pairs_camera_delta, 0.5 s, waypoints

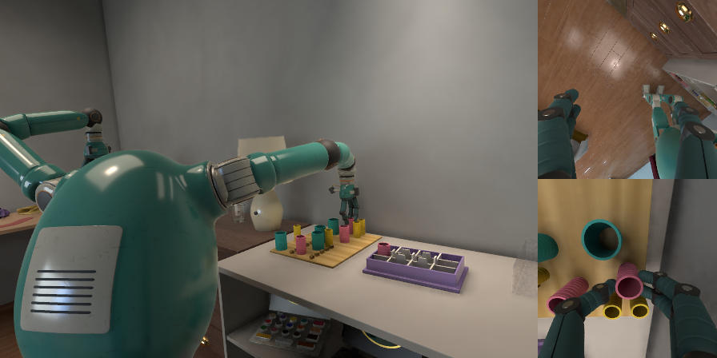R 323 163 1267, 9 99 14, 64 -16 75, 27, tips 0 -22 145, 12 23 146, -12 22 146. L -632 8 1182, 7 99 12, 98 -5 -18, 126, tips 0 75 145, 12 -74 147, -12 -74 147. Base. Camera 404, -7 -99 -12

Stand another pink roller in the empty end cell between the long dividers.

R: position x=-4 y=-68 z=-11 grip=-15 thumb thumb_x=+0 thumb_y=+15 thumb_z=-5 index index_x=+0 index_y=-12 index_z=-3 middle middle_x=+0 middle_y=-12 middle_z=-4 | L: position x=+0 y=+0 z=+0 | base forward=+0 left=+0 turn_left=+0.0
